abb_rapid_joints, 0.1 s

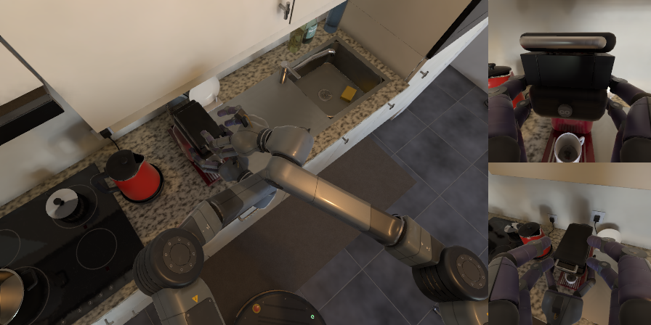R joints 83 -11 -79 62 69 -39 100, 734 404 1356, 37 78 -51, 90 -43 0, 62, tips 22 -41 176, 22 40 176, -22 41 176, -22 -40 176. L joints 101 41 -134 88 -165 89 36, 766 455 1191, 63 78 -6, 78 -63 0, 116, tips 22 68 176, 22 -67 176, -22 -67 176, -22 68 176. Torso joints 858. Camera 343 283 2047, 39 4 -92, 13 -99 2
T_ROB_R: MoveAbsJ [82.6,-10.6,-79.3,61.9,68.7,-39.4,99.8], vmax, fine, tool0;
T_ROB_R: g_MoveTo 61.8;
T_ROB_R: Set_thumb [22.1,-40.7,175.7];
T_ROB_R: Set_index [22.1,40.3,175.9];
T_ROB_R: Set_middle [-22.1,41.4,175.9];
T_ROB_R: Set_ring [-22.1,-40.1,176.0];
T_ROB_L: MoveAbsJ [100.6,41.2,-133.8,88.1,-164.7,88.6,36.4], vmax, fine, tool0;
T_ROB_L: g_MoveTo 116.1;
T_ROB_L: Set_thumb [22.2,68.3,176.0];
T_ROB_L: Set_index [22.1,-67.0,176.1];
T_ROB_L: Set_middle [-22.1,-66.5,176.1];
T_ROB_L: Set_ring [-22.1,68.4,176.0];
Set_torso [857.8];

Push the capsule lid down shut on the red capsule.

T_ROB_R: MoveAbsJ [81.8,-3.2,-78.4,73.1,66.0,-42.0,104.0], vmax, fine, tool0;
T_ROB_R: g_MoveTo 61.9;
T_ROB_R: Set_thumb [22.1,-40.9,175.7];
T_ROB_R: Set_index [22.1,40.8,175.8];
T_ROB_R: Set_middle [-22.1,40.3,175.9];
T_ROB_R: Set_ring [-22.1,-41.1,175.8];
T_ROB_L: MoveAbsJ [101.1,41.0,-133.7,91.6,-164.3,92.0,36.9], vmax, fine, tool0;
T_ROB_L: g_MoveTo 149.0;
T_ROB_L: Set_thumb [22.2,85.9,176.0];
T_ROB_L: Set_index [22.1,-86.2,176.1];
T_ROB_L: Set_middle [-22.1,-85.7,176.1];
T_ROB_L: Set_ring [-22.1,87.0,176.1];
